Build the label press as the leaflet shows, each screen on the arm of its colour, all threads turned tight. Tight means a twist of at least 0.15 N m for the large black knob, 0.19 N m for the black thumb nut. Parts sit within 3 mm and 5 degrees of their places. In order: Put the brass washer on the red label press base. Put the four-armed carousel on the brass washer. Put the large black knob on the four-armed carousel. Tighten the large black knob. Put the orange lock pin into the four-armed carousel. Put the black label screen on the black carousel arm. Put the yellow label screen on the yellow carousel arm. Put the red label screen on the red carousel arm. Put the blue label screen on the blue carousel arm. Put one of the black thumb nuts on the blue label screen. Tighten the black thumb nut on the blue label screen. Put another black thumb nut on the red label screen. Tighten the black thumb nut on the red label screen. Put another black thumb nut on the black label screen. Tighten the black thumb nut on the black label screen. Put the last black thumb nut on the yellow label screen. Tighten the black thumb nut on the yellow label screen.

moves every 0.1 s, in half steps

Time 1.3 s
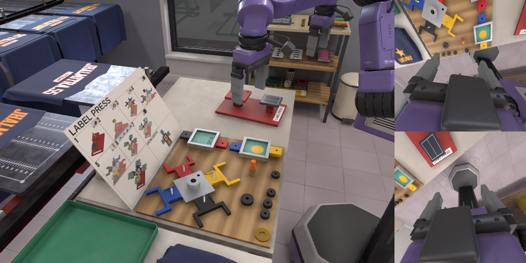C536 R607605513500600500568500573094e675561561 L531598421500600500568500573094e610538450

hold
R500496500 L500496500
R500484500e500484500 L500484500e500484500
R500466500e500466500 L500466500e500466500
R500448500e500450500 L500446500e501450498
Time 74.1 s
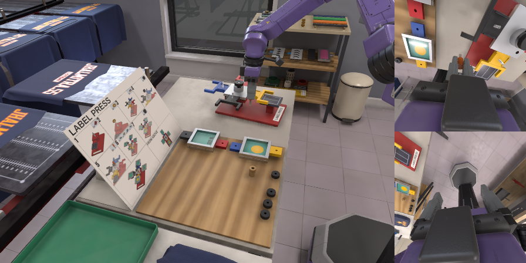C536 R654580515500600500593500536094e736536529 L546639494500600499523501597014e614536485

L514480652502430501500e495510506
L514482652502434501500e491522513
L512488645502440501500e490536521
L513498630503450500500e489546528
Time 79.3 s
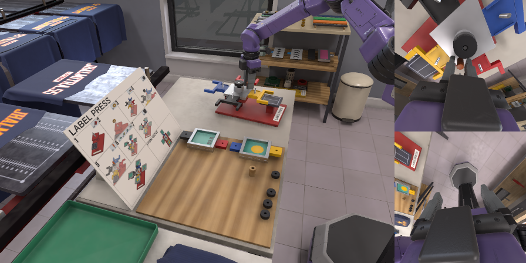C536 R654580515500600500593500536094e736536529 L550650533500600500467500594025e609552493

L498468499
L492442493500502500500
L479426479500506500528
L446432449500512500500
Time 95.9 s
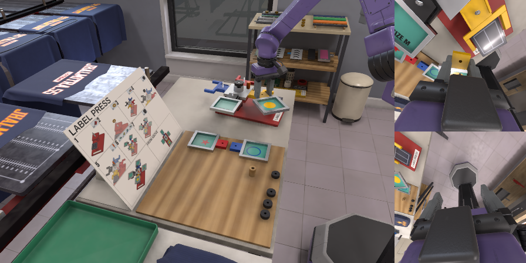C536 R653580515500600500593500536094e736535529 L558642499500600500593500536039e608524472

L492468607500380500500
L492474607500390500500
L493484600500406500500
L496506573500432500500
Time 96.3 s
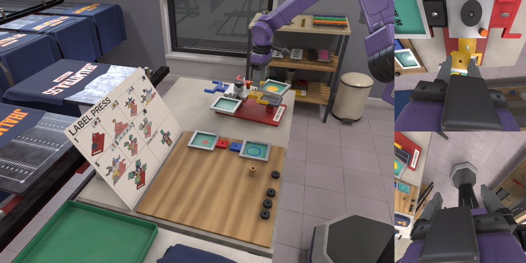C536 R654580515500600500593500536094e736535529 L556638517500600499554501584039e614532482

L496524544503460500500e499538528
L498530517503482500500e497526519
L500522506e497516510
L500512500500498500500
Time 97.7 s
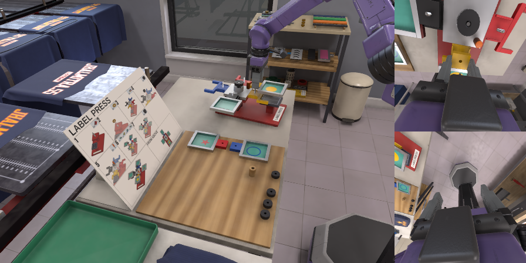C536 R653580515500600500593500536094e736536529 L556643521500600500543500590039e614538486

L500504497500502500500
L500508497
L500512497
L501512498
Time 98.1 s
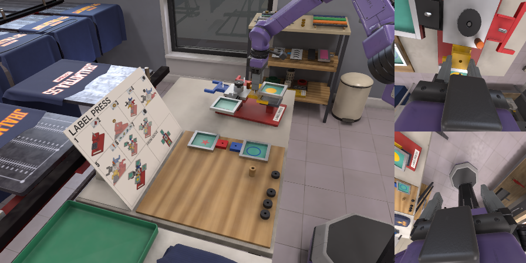C536 R653580515500600500593500536094e736536529 L556644520500600500544500590039e613538486

L500512500
L500512500
L500512500
L500512500
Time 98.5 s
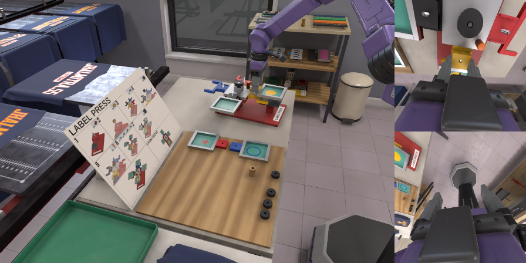C536 R653580515500600500593500536094e736536529 L556647520500600500544500590039e613539487

L500512500
L501514498
L501514498
L500512500
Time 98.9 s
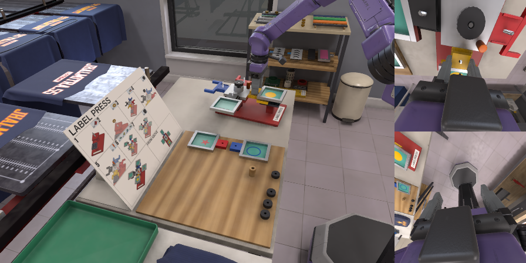C536 R653580515500600500593500536094e736536529 L556650520500600500544500590039e612541487

L500512500
L500512500
L500510500
L500506500
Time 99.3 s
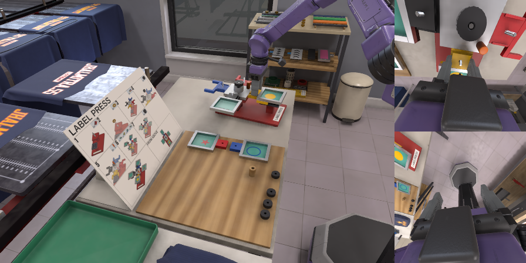C536 R654580515500600500593500536094e736536529 L556651520500600500544500590039e611541488

hold
hold
hold
L499500502500500500500
hold
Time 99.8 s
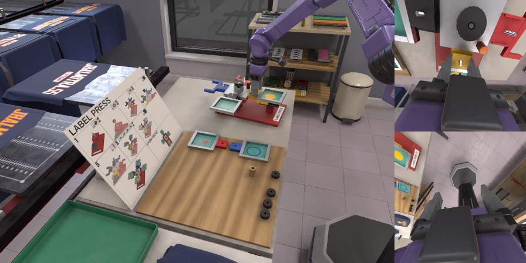C536 R654580515500600500593500536094e736536529 L556651520499600501544500590039e611542488

hold
hold
hold
L500502500500500500511
hold
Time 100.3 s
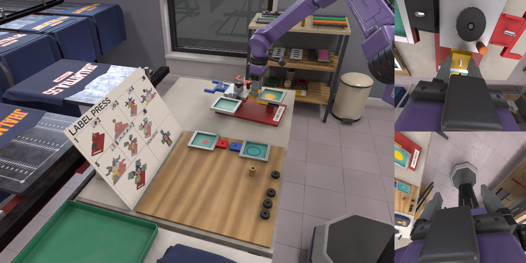C536 R654580515500600500593500536094e736536529 L556651521500600501544500590050e611542488

hold
hold
L501496498
L501484498498500499500
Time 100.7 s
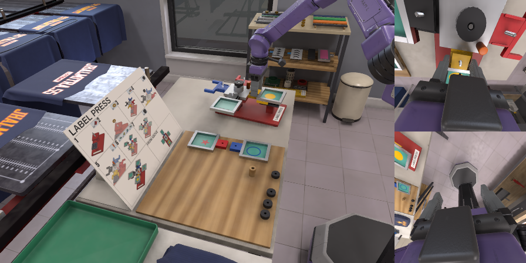C536 R653580515500600500593500536094e736536529 L556651521500600501544500590050e611542488

L501468496
L495442490
L484424476500498500504
L460426439500496500500
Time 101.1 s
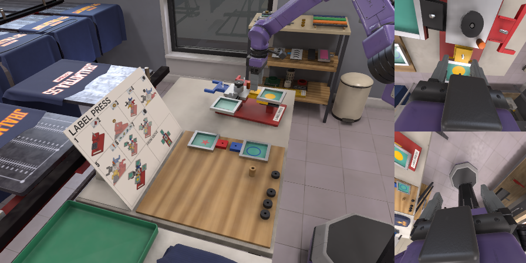C536 R654580515500600500593500536094e736536529 L554641518500600500544500590054e612537485

L436444403500494500500e476458461
L417466376500494500500
L409480366500492500500
L408496365500492500500
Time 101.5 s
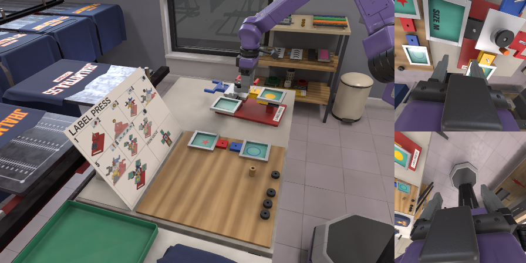C536 R653580515500600500593500536094e736536529 L541635498500600501540499592054e606530478

L410508365497490500500
L413526368497492500500e419510465
L414542370499490502500e412524467
L418566377499492502500
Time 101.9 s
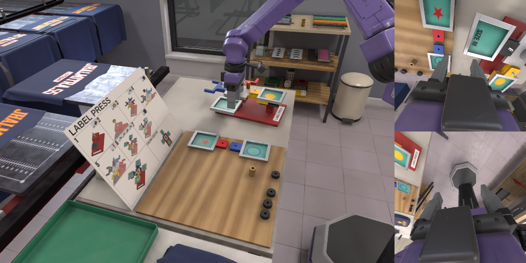C536 R654580515500600500593500536094e736536529 L526640475500600500535499594054e592530471

L426586389499492502500
L443602416499494502500
L462606443499494502500
L479592469
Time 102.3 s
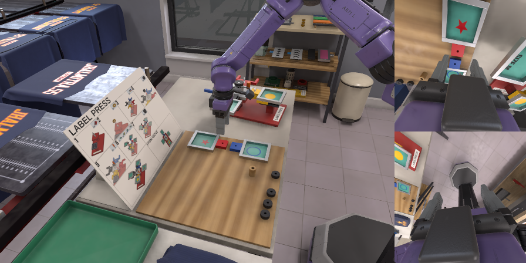C536 R653580515500600500593500536094e736536529 L517657461501600500531500595054e576540465

L490570487
L497542497
L499524502
L502512501
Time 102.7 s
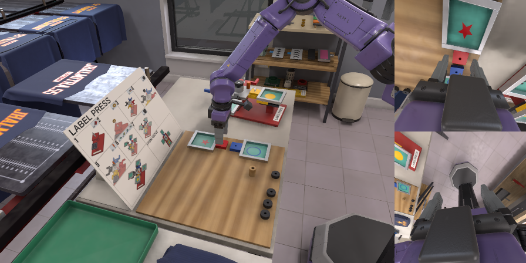C536 R653580515500600500593500536094e736536529 L516664460500600500531500595054e571546465

hold
hold
hold
hold
L500512500
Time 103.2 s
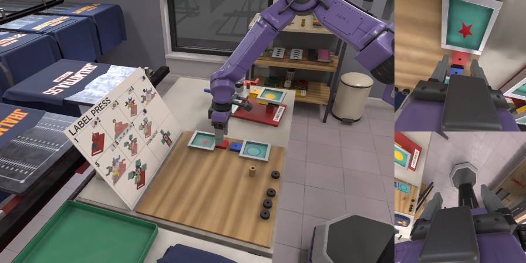C536 R653580515500600500593500536094e736536529 L516665460500600500531500595054e571547465

L499522502
L499530502e490524505
L499528502e490522505
L500522500e493518505
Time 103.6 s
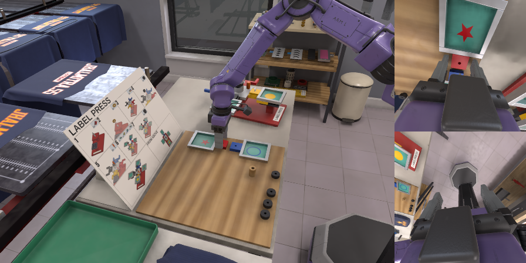C536 R653580515500600500593500536094e736536529 L516670460500600500531500595054e570550465

L502514501
L500508500
hold
L500502500
hold
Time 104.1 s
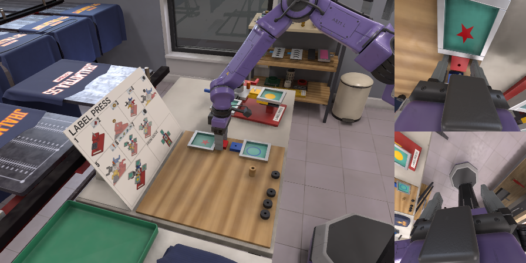C536 R654580515500600500593500536094e736536529 L516671460500600500531500595054e569551466

hold
hold
L500500500500500500460
L500500500500500500460
L500500500500500500460
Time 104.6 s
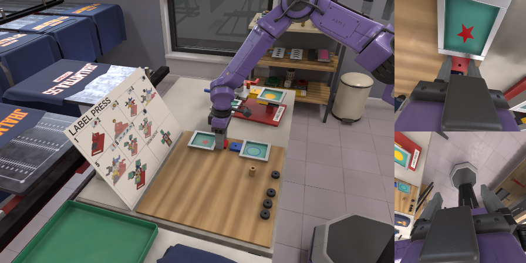C536 R653580515500600500593500536094e736536529 L516671460500600500531500595039e569551466

L500500500500500500490
L500496500500500500490
L500484500500500500490
L500466500
L500438500
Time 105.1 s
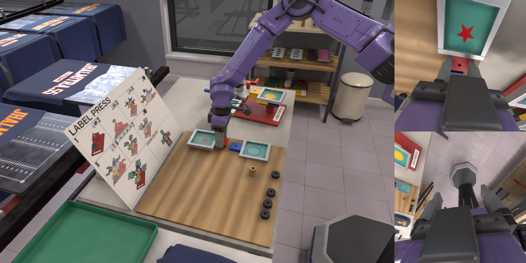C536 R653580515500600500593500536094e736536529 L516668461500600500531500595039e570550465

L503412503500502500500
L505384515500516500500
L514370533500534500500e562422501
L525374566500552500500e572430509
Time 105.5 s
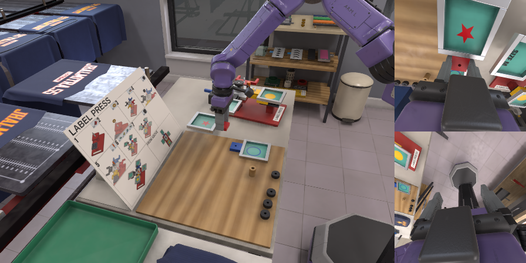C536 R653580515500600500593500536094e736536529 L517649464500600500542500591039e577539465

L537392595500564500500e574444516
L544420620500572500500e567462520
L550440635500578500500e556476524
L552458639500582500500e544488525
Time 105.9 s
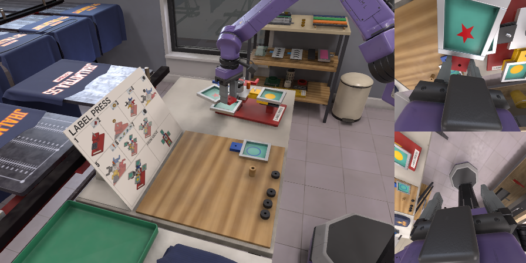C536 R654580515500600500593500536094e736536529 L524635484500600500576500565039e589531468

L552468642500584500500e536496526
L552478642501584498500e528508526
L553484643501584498500
L555496645501582498500
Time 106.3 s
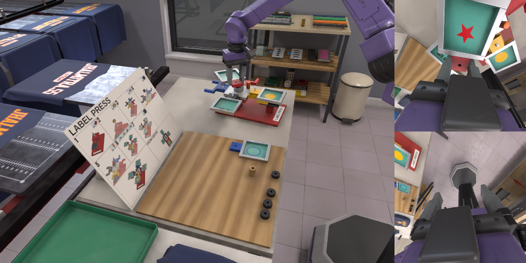C536 R653580515500600500593500536094e736536529 L533631508500600499598500520039e595531473

L554504646500580500500
L554512646502576501500
L553518643503572500500
L550528632503562500500
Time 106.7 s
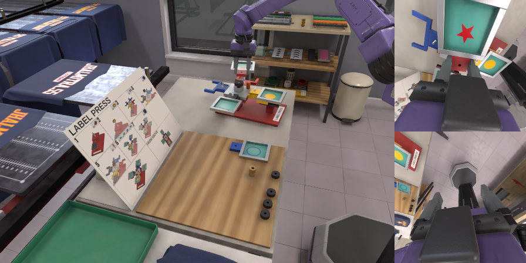C536 R653580515500600500593500536094e736536529 L542633533500600499597500475039e595539480

L543534613503550500500
L529542577503534500500
L516544543503518500500
L505536515
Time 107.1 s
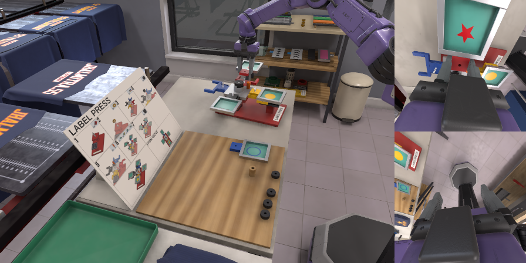C536 R653580516500600500593500536094e736536529 L547641546500600500590500456039e594550486

L500524503500502500500
hold
L500504500500500500500
L500502500
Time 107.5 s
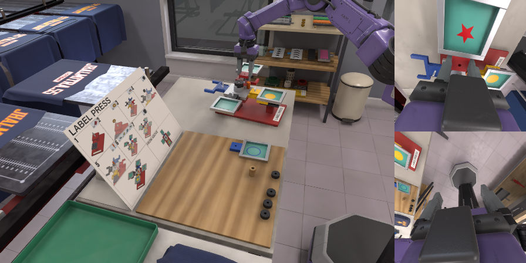C536 R653580515500600500593500536094e736536529 L547643547500600500590500456039e594552487

hold
hold
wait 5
L500500500
L500504500
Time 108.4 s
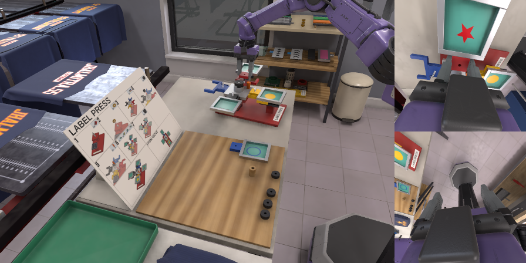C536 R653580515500600500593500536094e736536529 L547643547500600500590500456039e594552487

L500508500
L500510500
L500512500
L501512498
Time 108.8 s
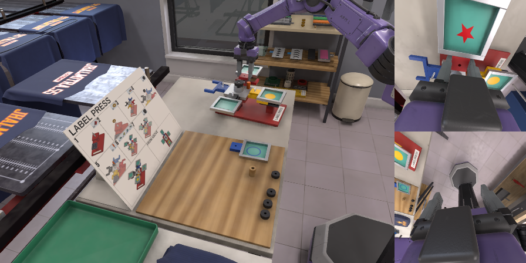C536 R653580515500600500593500536094e736536529 L547645547500600500590500456039e593553487

L501512498
L500512500
L500512500
L500512500
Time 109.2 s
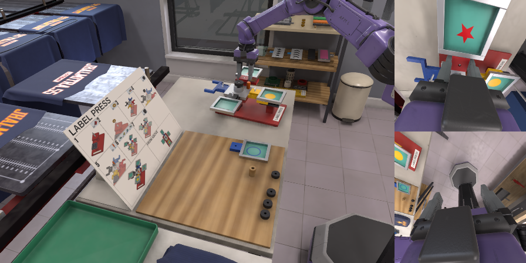C536 R653580515500600500593500536094e736536529 L547647546500600500590500456039e593554488

L500512500
L500512500
L500512500
L500512500
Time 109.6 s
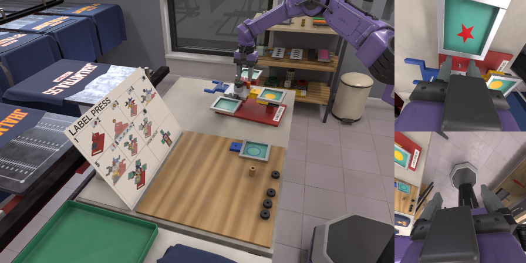C536 R653580515500600500593500536094e736536529 L547650547500600500590500456039e593556488

L501512498e505508507
L501510498
hold
hold
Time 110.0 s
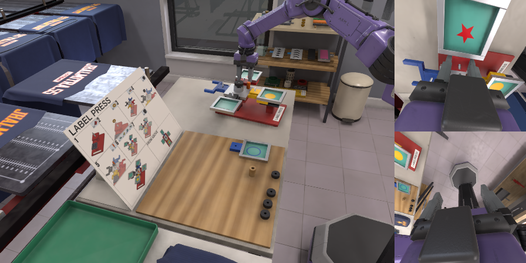C536 R654580515500600500593500536094e736536529 L547651547500600500590500456039e594557489

hold
hold
L500502500500500500511
hold
hold
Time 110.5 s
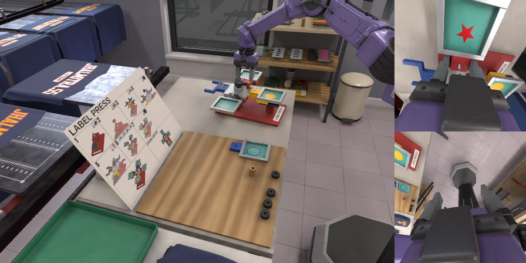C536 R654580515500600500593500536094e736536529 L547651546499600500590501456050e594557489

hold
L500494500
L500480500
L498458496501502498500
L498432487500506500500
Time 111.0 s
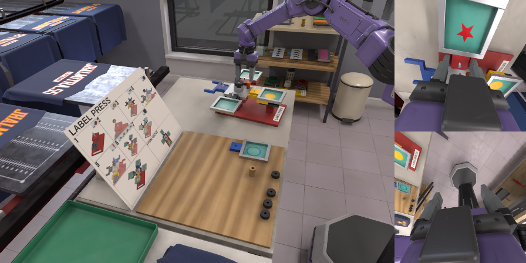C536 R653580515500600500593500536094e736536529 L547649546500600500590500456050e594555488

L491424461500514500504
L483434419500528500500
L474454380498540499500
L471470356498552499500
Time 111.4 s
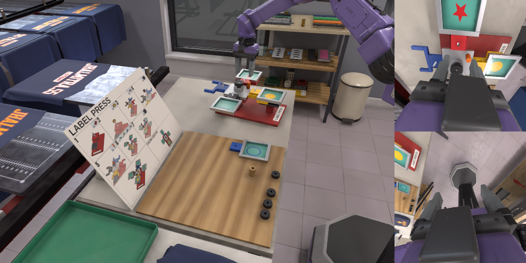C536 R654580516500600500593500536094e736536529 L544637535500600501583501444050e594541481

L469480349498558499500e480420416
L469488346500564500500e475432413
L469496346499568502500
L467504348499570502500
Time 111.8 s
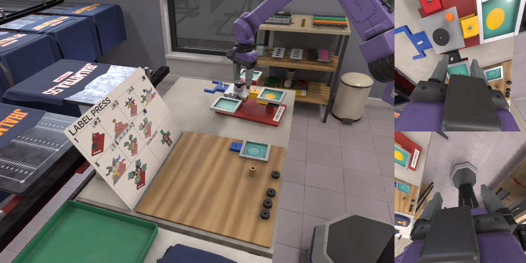C536 R653580515500600500593500536094e736536529 L539635510500600501558501418054e590528466

L467514348497570500500
L467522351498570499500
L469530352498570499500
L469538352499568502500
